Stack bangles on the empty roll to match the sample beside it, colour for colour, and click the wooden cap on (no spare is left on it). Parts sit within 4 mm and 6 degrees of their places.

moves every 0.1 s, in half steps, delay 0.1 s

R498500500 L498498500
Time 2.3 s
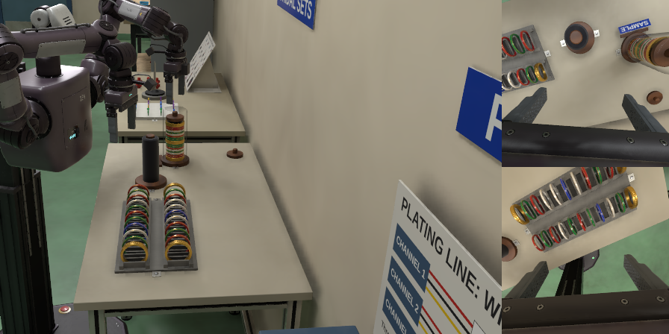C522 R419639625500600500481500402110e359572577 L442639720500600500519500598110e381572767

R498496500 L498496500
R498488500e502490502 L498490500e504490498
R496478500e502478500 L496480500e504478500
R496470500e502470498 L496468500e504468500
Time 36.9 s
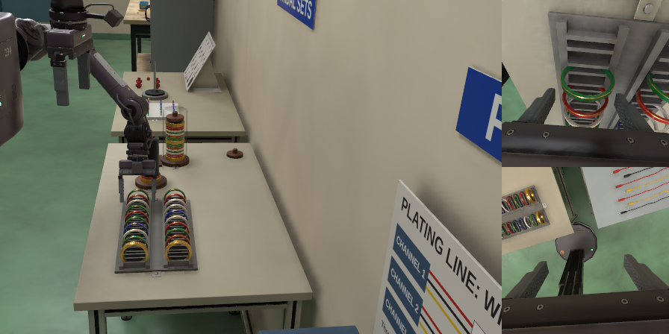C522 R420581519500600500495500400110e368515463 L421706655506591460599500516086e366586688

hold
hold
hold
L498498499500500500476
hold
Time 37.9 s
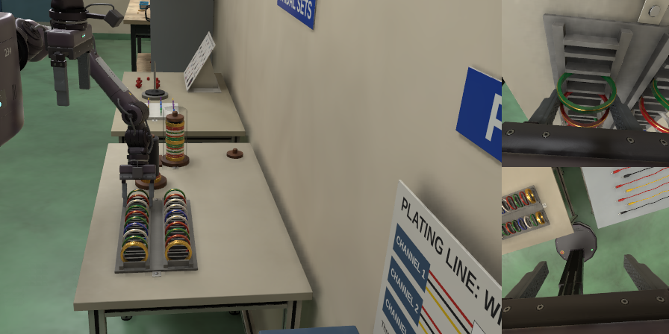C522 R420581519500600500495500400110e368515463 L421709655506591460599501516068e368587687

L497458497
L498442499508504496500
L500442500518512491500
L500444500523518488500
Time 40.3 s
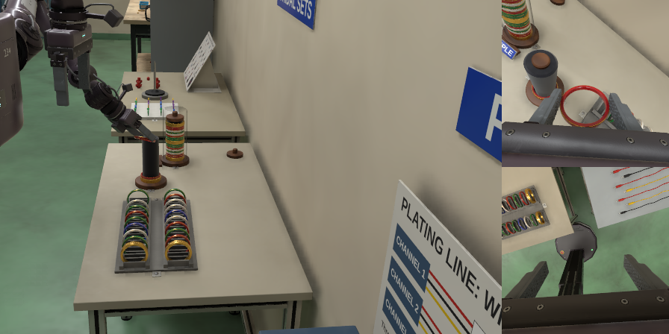C522 R420581519500600500495500400110e368515463 L423665694562570536566480427068e337553683

L499498553529520483500
L498500550528518484500e520534513
L499500546524516486500
L499502540521516486500
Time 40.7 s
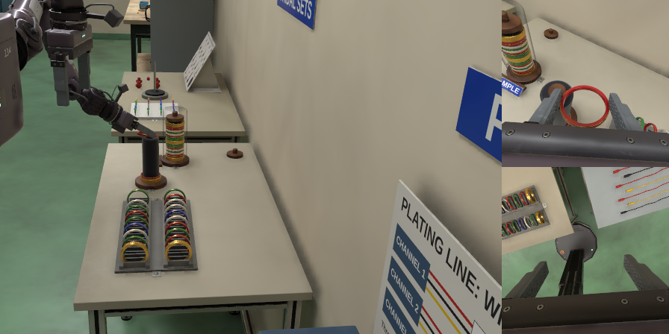C522 R420581519500600500495500400110e368515463 L423665706574554539552490415068e342558685

L496504533520514488500
L497504529516510493500
L499504527509506495500
L498504522505502497500
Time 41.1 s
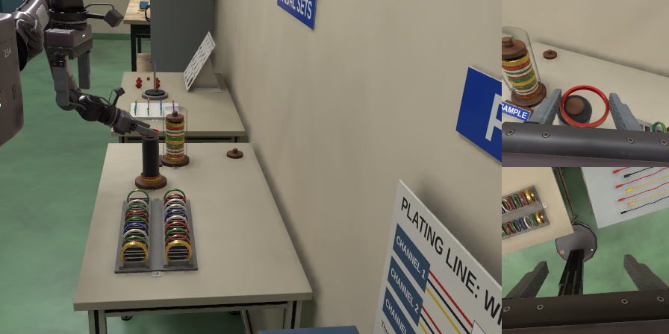C522 R420581519500600500495500400110e368515463 L423667715582542538542499409068e347565687

hold
hold
hold
hold
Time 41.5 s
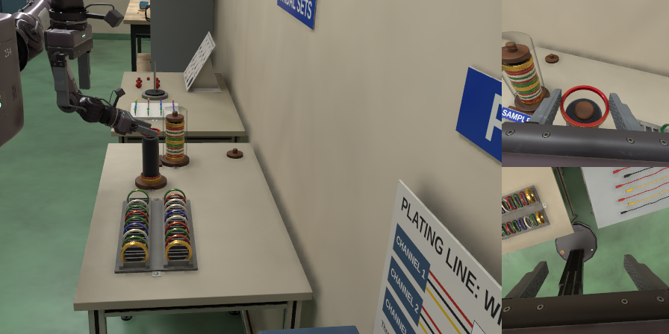C522 R420581519500600500495500400110e368515463 L423667718583540538541500409068e348567688

L497508497
L497520497499500502500
L497532500
L497540500
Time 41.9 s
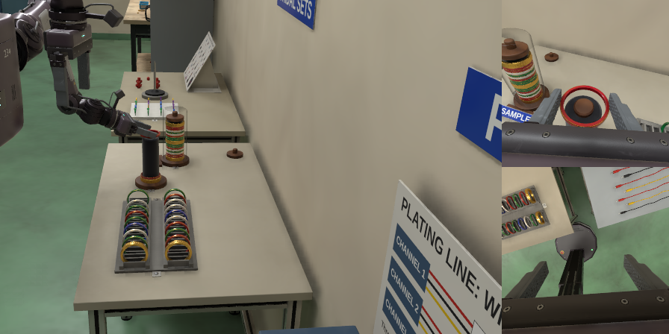C522 R420581519500600500495500400110e368515463 L423670717583541538541500409068e349568688

L498554499
L497570497
L497584497
L498590496
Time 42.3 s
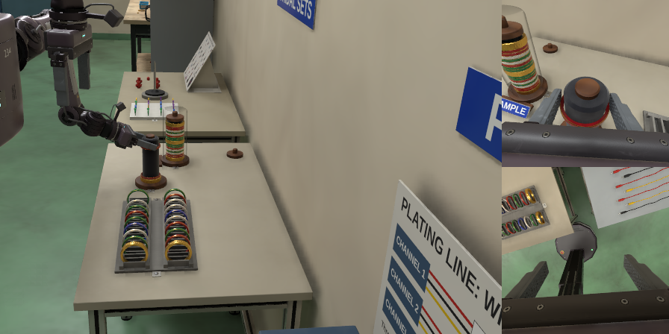C522 R420581519500600500495500400110e368515463 L423682718583541537541500409068e357580689

L498582496
L497570497
L496552499
L497534497500498500518
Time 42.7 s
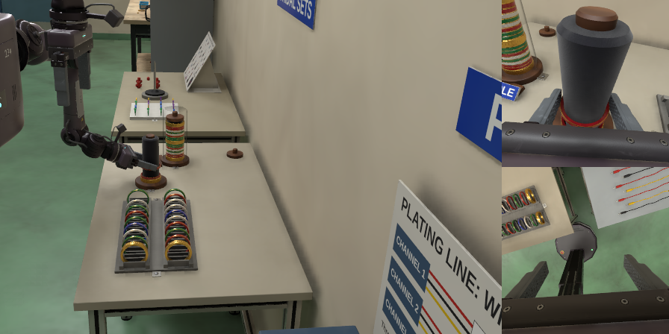C522 R421581519500600500495500400110e368515463 L423701718583541537541500409068e366598685

L497516497
hold
hold
hold
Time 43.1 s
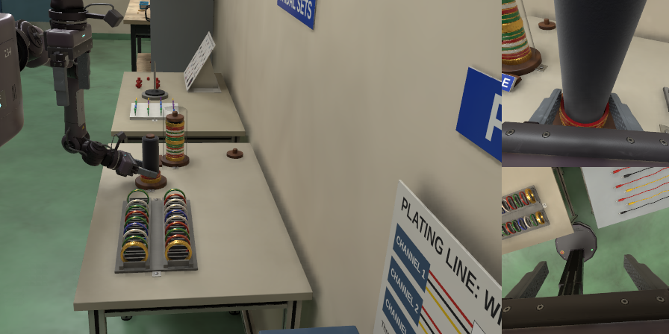C522 R420581519500600500495500400110e368515463 L423706718583541538541500409068e367603683

hold
hold
hold
L472484487499500502500
L446472475495498503500
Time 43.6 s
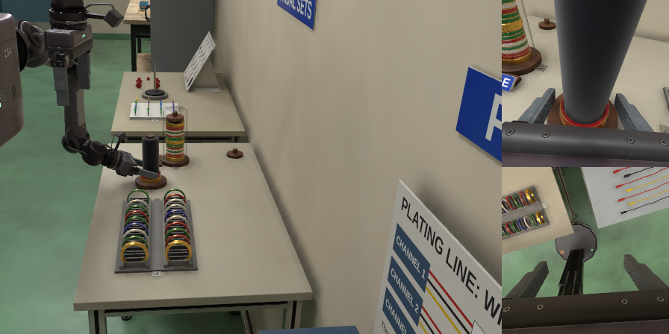C522 R420581519500600500495500400110e368515463 L423706718583541538541500409086e367603683

L443470472487490507500
L454474471477484512500
L473474463473480514500
L488476454470480515500
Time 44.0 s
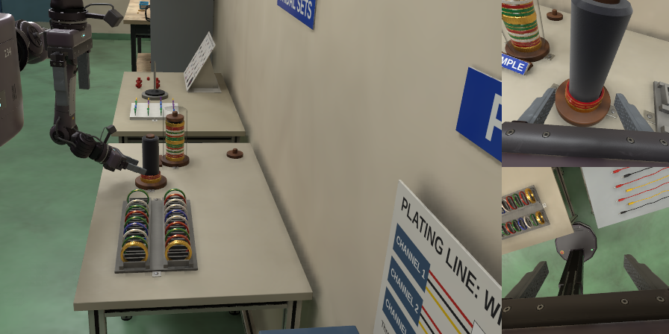C522 R420581519500600500495500400110e368515463 L412700712577550539548494412086e362591687

L499478450470482515500
L503478448470482515500
L506480448470480515500
L509482448472480516500
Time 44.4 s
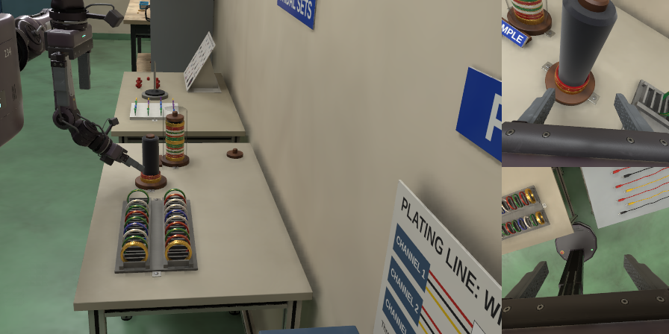C522 R421581519500600500495500400110e368515463 L411696702565567537562481424086e355575689

L511482448472482516500
L510484446472482516500
L509488448472480516500
L509490448472480516500
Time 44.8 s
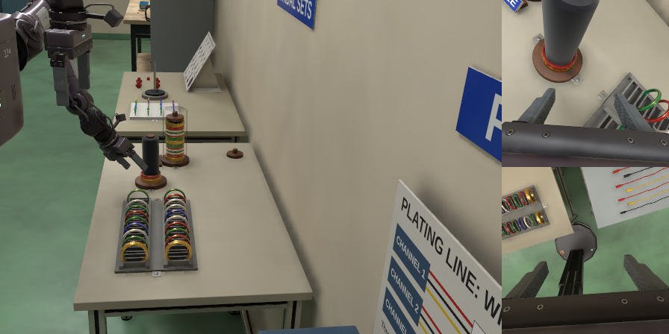C522 R420581519500600500495500400110e368515463 L414692690551581529575474439086e348567688

L508490445470480515500
L508490445472480516500
L508492445472482516500
L509496443472482516500
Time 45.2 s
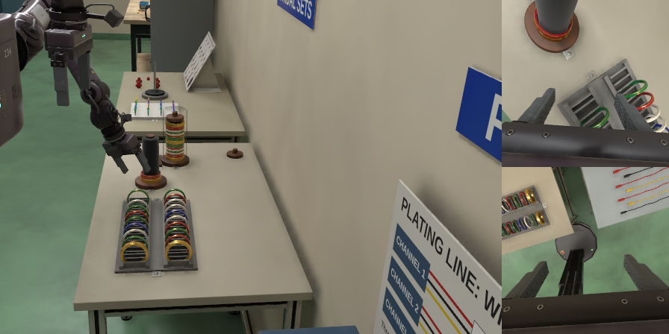C522 R420581519500600500495500400110e368515463 L416690679538591518586472458086e347566688

L508498445471480517500
L509498443469480516500
L509500443472480516500
L508502442473480514500
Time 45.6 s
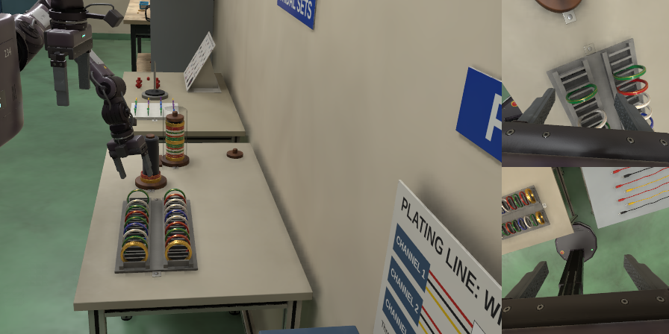C522 R420581519500600500495500400110e368515463 L419690667525597501594476477086e351570689

L508506442472480516500
L509512443470482515500
L509522448472482513500
L506530454473482514500
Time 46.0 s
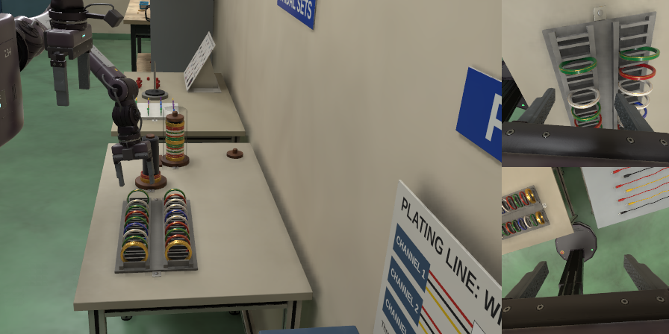C522 R420581519500600500495500400110e368515463 L421691655515597483599484496086e357576689

L504536467475482516500
L500540477477484512500
L498540486481488508500
L498538490487490507500
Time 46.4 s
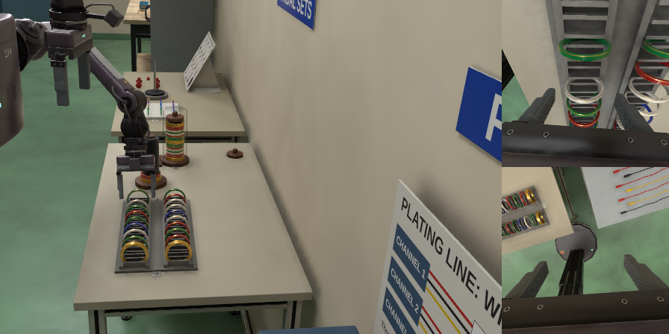C522 R420581519500600500495500400110e368515463 L423699647508594466599496512086e364583688

L499538492
L499536494
L500520497
L497504497498500499500
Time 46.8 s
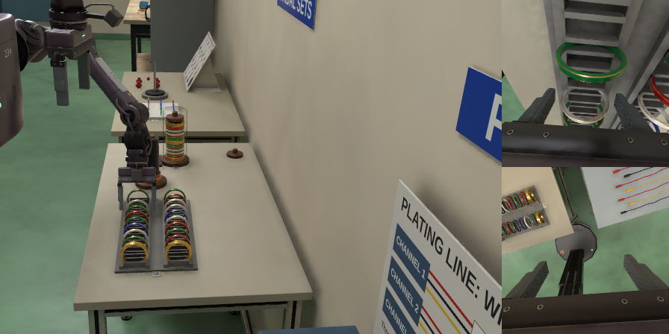C522 R420581519500600500495500400110e368515463 L423708646506591460599500516086e369588687

hold
L497498500
L498498499501500498476
hold
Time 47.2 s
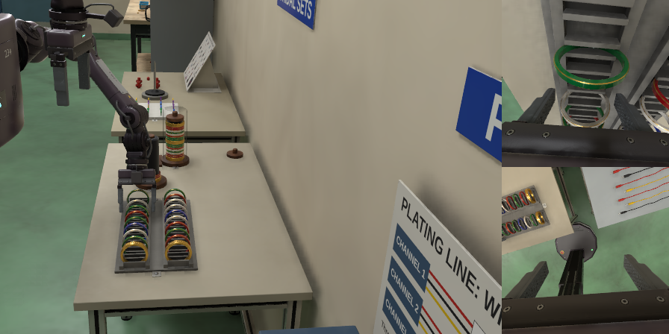C522 R420581519500600500495500400110e368515463 L423709646507591459599500516086e369589687

hold
hold
hold
hold
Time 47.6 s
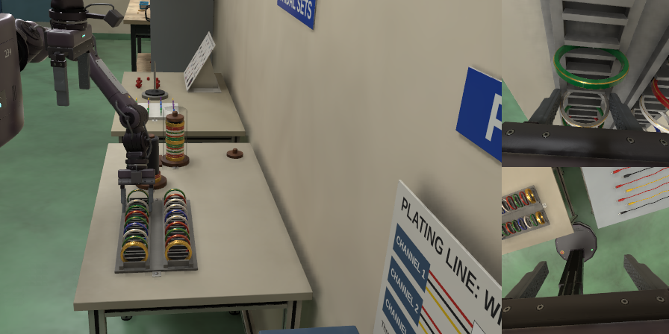C522 R420581519500600500495500400110e368515463 L423709646507591460599499516068e369589687

L498494499500500500492
L498472499
L498448499503502500500
L498440499512508494500
L498438499522514489500
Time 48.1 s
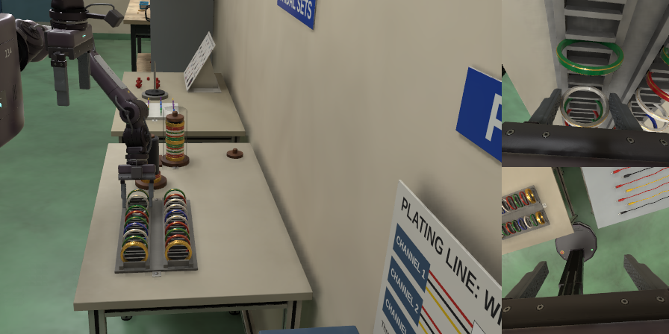C522 R421581519500600500495500400110e368515463 L423704646507592461599499516068e367585688

L498438499527518486500
L502436501528520484500
L500436503527520486500
L501438508527520486500
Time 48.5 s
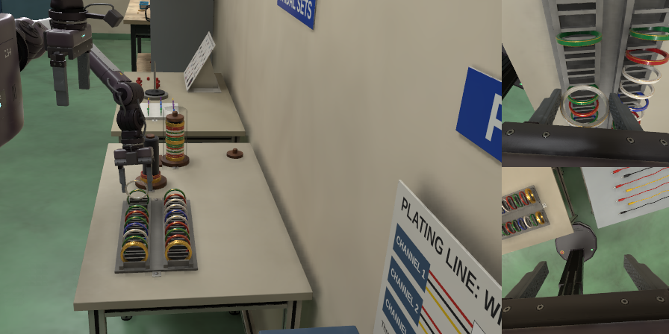C522 R420581519500600500495500400110e368515463 L423690646513596477599487502068e360578689

L500444523530520485500
L500450536530520485500e469482501
L499456546528520484500e463484498
L497466552527518486500
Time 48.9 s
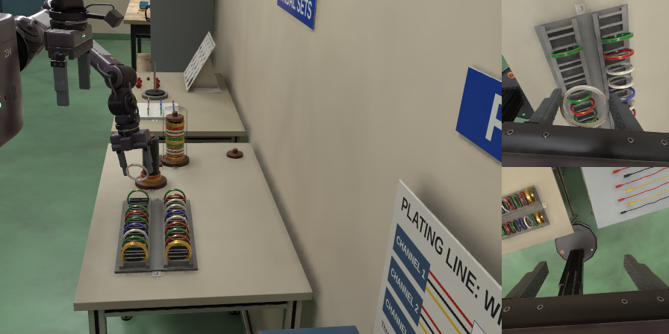C522 R420581519500600500495500400110e368515463 L424677651522598496596478483068e353573689

L496474556527518486500
L498478557528520484500
L499482558528520484500
L498484557528518484500
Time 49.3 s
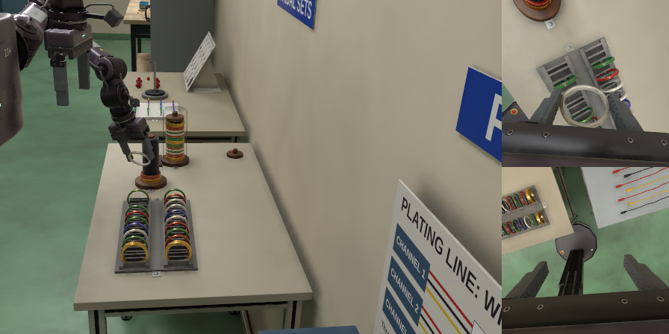C522 R420581519500600500495500400110e368515463 L424671664533594512589473463068e344567687

L499484558528518484500
L498486560528520484500
L498486560529520483500
L496486559529520483500
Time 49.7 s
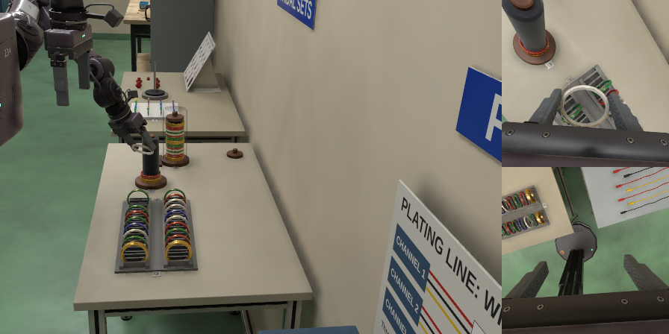C522 R420581519500600500495500400110e368515463 L424668677546585525579473445068e337560685

L496486559528520484500
L496486559528520484500e494492495
L499488558528520484500
L499492558528520484500
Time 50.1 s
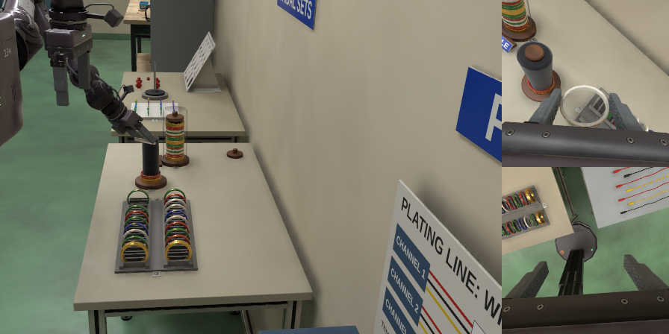C522 R420581519500600500495500400110e368515463 L423666691560572534567478429068e334556683

L498496557528518484500
L496496556529518483500
L497498552528518484500
L498502547524516486500
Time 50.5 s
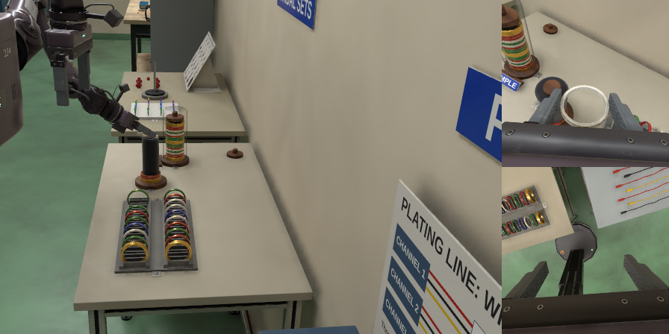C522 R420581519500600500495500400110e368515463 L423665704573556538553488416068e338558685

L499504540520514488500
L496504533518510491500
L496504530512508494500
L497504526507504495500
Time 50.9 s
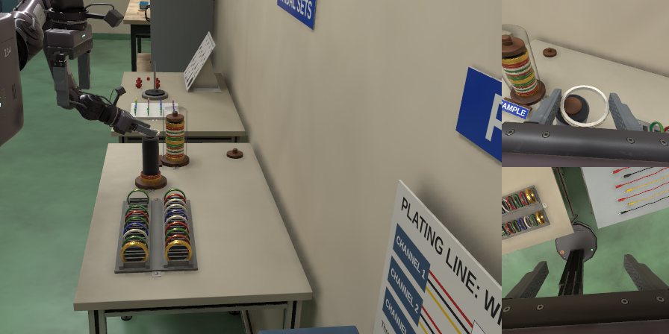C522 R420581519500600500495500400110e368515463 L423666714582544538543498410068e344564687

L497502516
L497500503501500498500
hold
hold
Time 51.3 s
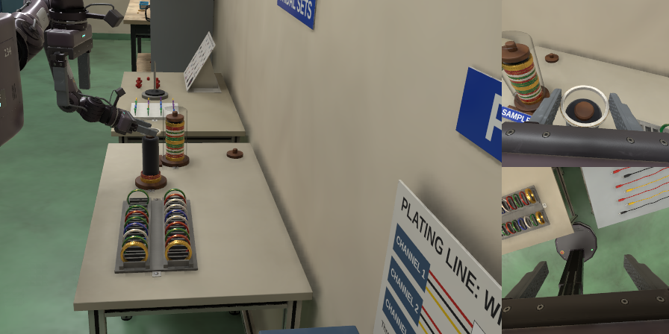C522 R420581519500600500495500400110e368515463 L423667718583541537541500409068e346567688

L497508497
L497518497502500501500
L498530499
L498540499
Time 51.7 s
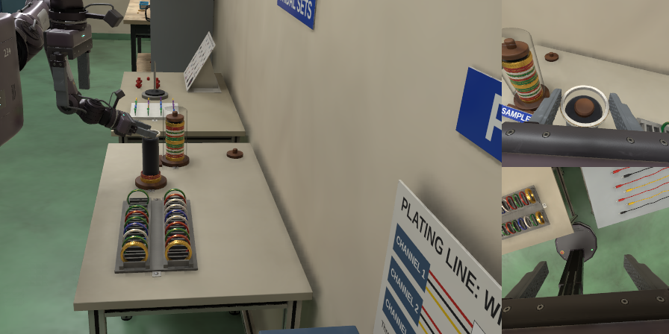C522 R420581519500600500495500400110e368515463 L423670718583541538541501409068e348569688

L498552499
L498564499
L497580497
L497586497
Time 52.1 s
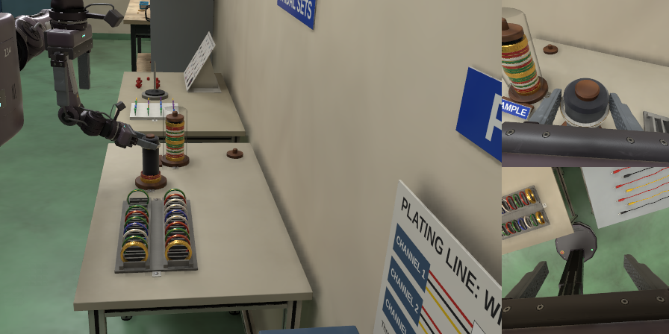C522 R420581519500600500495500400110e368515463 L423682718583541537541501409068e357579689

L498580496e537580483
L498566496e517566483
L494548498e507550485
L496532499500500500518
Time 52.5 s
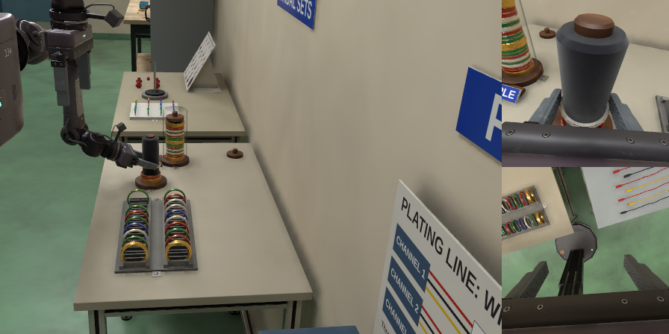C522 R421581519500600500495500400110e368515463 L423699718583541537541501409068e365597686

L497516497
hold
L498498499
hold
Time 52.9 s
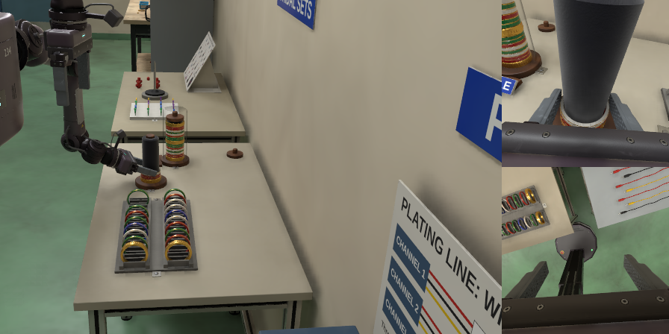C522 R420581519500600500495500400110e368515463 L423704718583541537541501409068e366602684

hold
hold
hold
L472484487499498502500
L449474477496496502500
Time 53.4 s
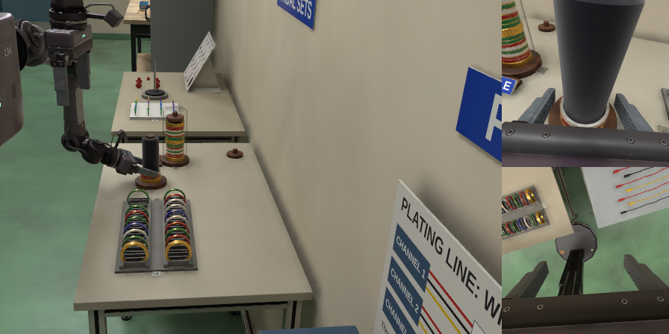C522 R420581519500600500495500400110e368515463 L423704718583541537541501409086e366602684

L449474477488492506500
L459480480478486511500
L472480477473482514500
L483480471473482514500
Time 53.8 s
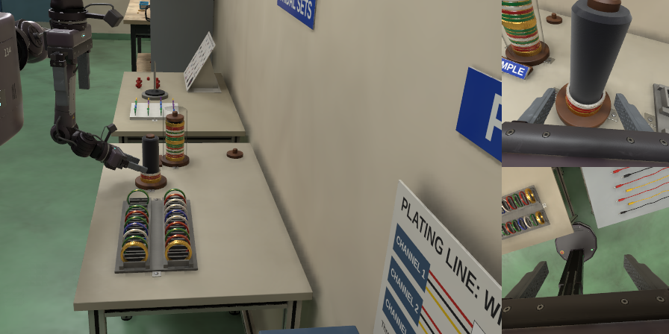C522 R420581519500600500495500400110e368515463 L413699713578549539547494412086e362591687

L491480467473482514500
L496482463473482514500
L500482462473482514500
L503482461473482514500
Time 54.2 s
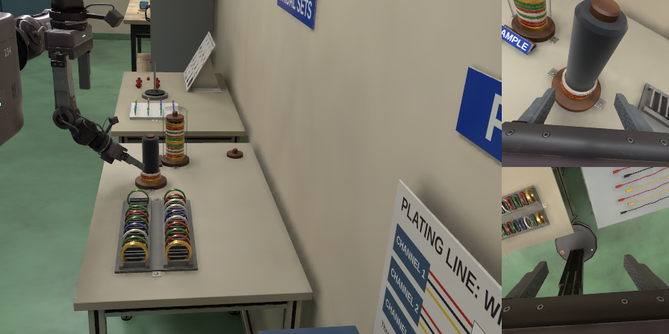C522 R421581519500600500495500400110e368515463 L411695707566565537560483422086e356576689

L504482463473482514500
L506484464473482514500
L507486462473482514500e474474494
L507488459472482516500e474486494
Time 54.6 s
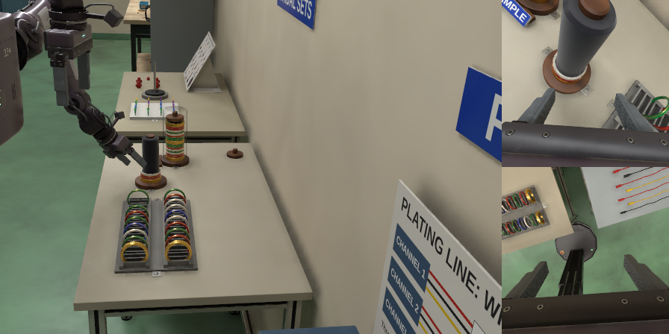C522 R420581519500600500495500400110e368515463 L412692699554578531573475436086e350566688

L507490459472482516500e487494497
L506492461473482514500e496500499
L506494461475482516500
L507494459475482516500
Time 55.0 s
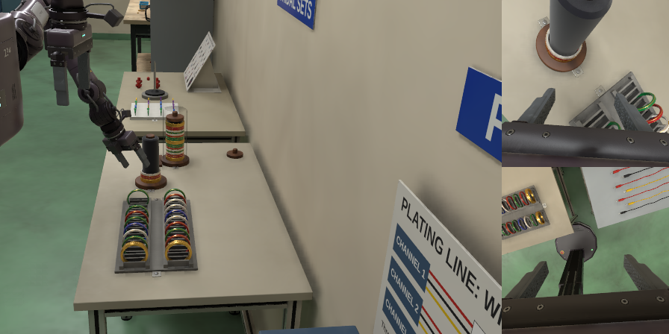C522 R420581519500600500495500400110e368515463 L414690690541589520584472453086e346563687

L508494458473480514500
L505498458472480516500
L507498459473482514500
L507500457473482514500
